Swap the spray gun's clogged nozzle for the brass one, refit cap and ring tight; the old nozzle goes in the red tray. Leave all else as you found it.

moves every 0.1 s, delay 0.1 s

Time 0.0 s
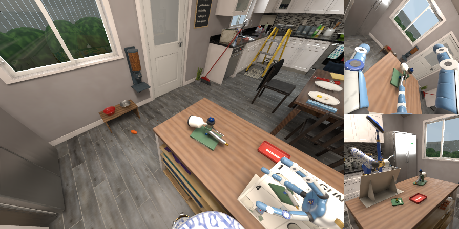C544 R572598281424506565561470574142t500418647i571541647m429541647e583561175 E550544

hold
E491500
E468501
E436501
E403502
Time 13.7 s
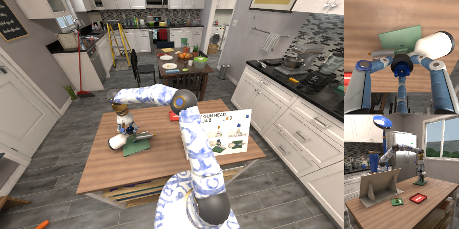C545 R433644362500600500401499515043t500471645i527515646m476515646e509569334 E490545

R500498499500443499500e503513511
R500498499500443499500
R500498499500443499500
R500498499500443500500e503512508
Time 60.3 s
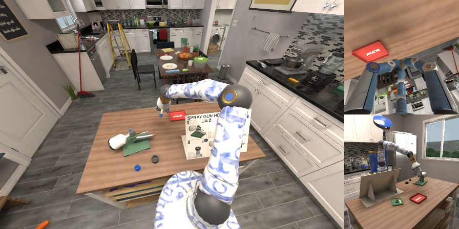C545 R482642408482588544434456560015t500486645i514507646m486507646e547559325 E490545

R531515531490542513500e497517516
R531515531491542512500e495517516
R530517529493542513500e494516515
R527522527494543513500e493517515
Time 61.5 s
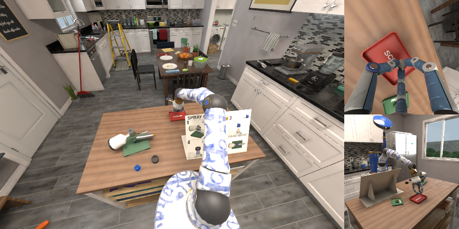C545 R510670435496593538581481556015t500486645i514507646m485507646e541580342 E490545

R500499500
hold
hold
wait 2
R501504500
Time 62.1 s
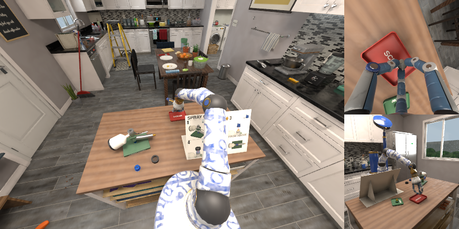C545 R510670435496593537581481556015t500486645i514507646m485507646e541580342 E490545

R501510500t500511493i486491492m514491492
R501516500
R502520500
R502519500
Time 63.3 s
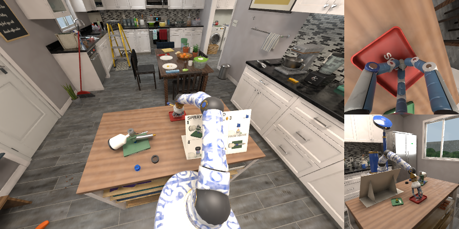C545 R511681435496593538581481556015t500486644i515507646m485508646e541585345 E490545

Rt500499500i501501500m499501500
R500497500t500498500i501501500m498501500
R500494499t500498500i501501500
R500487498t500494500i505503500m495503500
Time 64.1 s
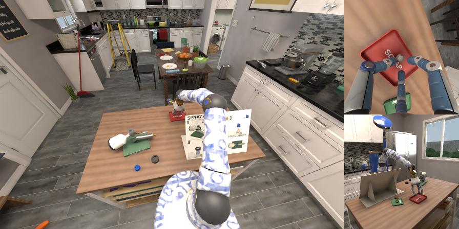C545 R511668433496593538581481556032t500477646i522512647m479512647e541578341 E490545

R500469497i500501500e504488491
R501477498e502491494
R501485499e501494497
R500493500e500498499
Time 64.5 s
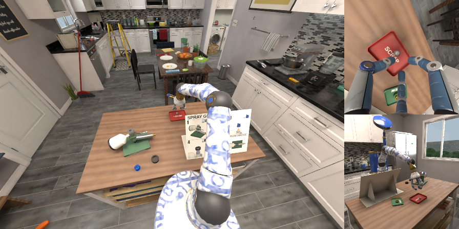C545 R511658432496593538581481556034t500475647i521512647m478512647e543573338 E490545

hold
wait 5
Rt500497501i503501501m497502501
Rt500483504i514508504m486508504
Rt500468505i532518505m468518505
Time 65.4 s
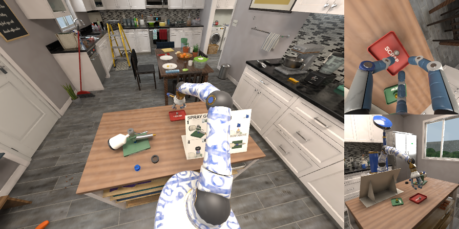C545 R511657432496593537581481556043t500470648i526515648m474515648e543573338 E490545

Rt500454500i539523500m459524500
Rt500462496i536521495m465521495
hold
Rt500488497
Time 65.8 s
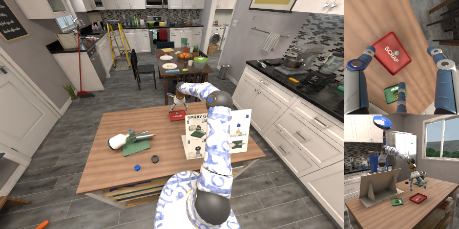C545 R511657432496593537581481556140t500422648i568539648m433539648e543573338 E490545

Ri503502499m496502499
hold
hold
R506497497500505501500t500508500i495497500m506496500
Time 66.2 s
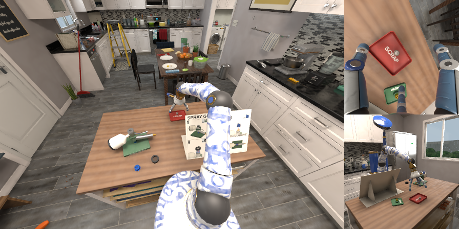C545 R511657432496593537581481556142t500416647i571541647m429541646e543573338 E490545

R513494494500510503500t500514500i490494500m511494500
R524490490500518505500i490494500m510494500
R535487486499527508500t500509499i491495499m509495499
R544488482498534510500t500506500i491495500m509494500e514480481
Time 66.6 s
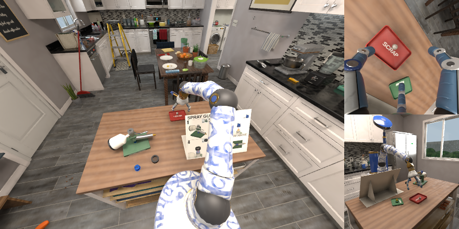C545 R521653428498592538594488532121t500431647i559534647m441534647e545566332 E490545

R549492480497538511500t500505500i490494500m510494500
R549503481493539512500t500505500i490494500m510494500
R546515483488539511500t500507500i490494500m510494500
R542527486484539509500t500508500i490494500m510494500
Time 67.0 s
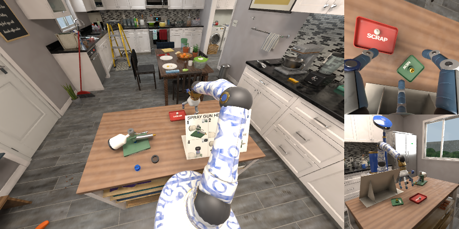C545 R539654421502595531598504482101t500437647i549528647m452528647e550562327 E490545

R538533487481537508500t500509500i490494499m510494498e511531521
R531532489483531505500t500509500i490494495m510494494e510533521
R523527492487523502500t500509500i489494490m510494490
R512519495492513500500t500508500i489494487m511494488
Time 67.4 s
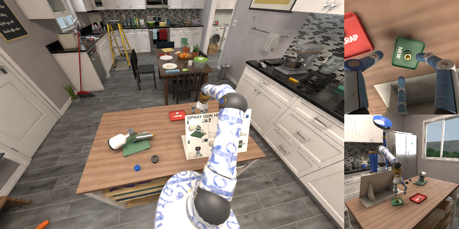C545 R554667414500600506576503435073t500448647i536520644m465520643e554573334 E490545

R506512498496506500500t500510495i490495491m510495492
R502505499t500511491i491495496m509495496
Rt500512488i497498499m503499499
Rt500512490i496498499m504498499
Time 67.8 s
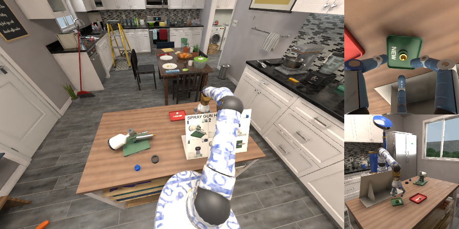C545 R557672413500600500570500429046t500462640i524514633m476514633e555579338 E490545

Rt500510495
Rt500507498
Rt500501502
Rt500495502i496497498m504497498
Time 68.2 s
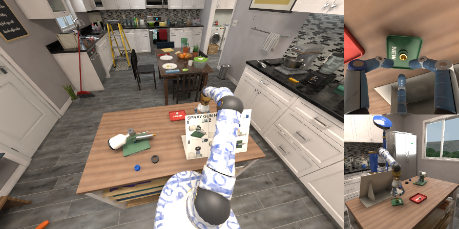C545 R557671413500600500570500429034t500474633i521513632m479512632e555579338 E490545

Rt500502499i500499500m500499500
Rt500504498
hold
R500500500m499501501
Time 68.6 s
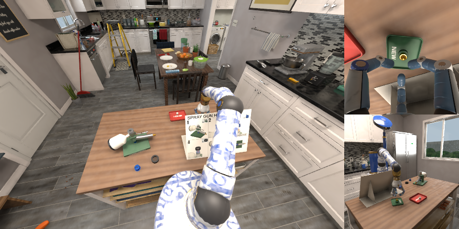C545 R557671413500600500570500429032t500475633i520511632m480511632e555579338 E490545

R501504500
R502510500
R502516500
R502521500
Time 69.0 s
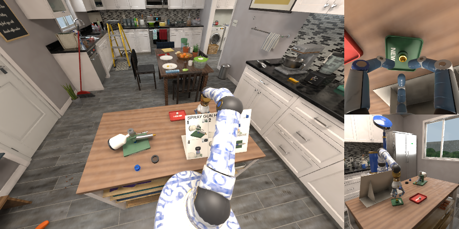C545 R557674413500600500570500429032t500476632i521512632m479512633e555580338 E490545

R502522500
R502519500
R501512499
R501506500
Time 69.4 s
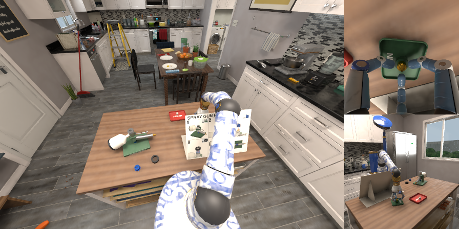C545 R558683413500600500570500429032t500476632i521512632m479512633e556585340 E490545

hold
hold
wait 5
Rt500505500i496498500m505497500
hold
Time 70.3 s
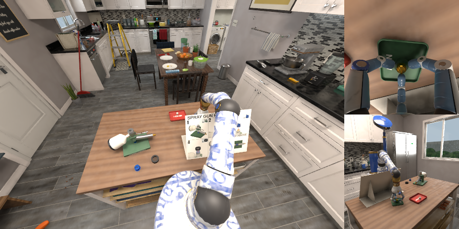C545 R558684413500600500570500429032t500476632i521511632m479512633e556585341 E490545

Ri496498500
Rt500503500i496498500m505497499
Rt500503500i496498500m505497499
Rt500503500i496498500m501500500
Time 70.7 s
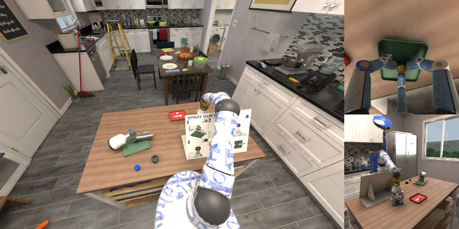C545 R558684413500600500570500429020t500481633i516509632m485508633e556585341 E490545

Rt500499500i499500500m501500500
Rt500502498i496498497m504498497
Rt500504497i494496495m507496495
hold
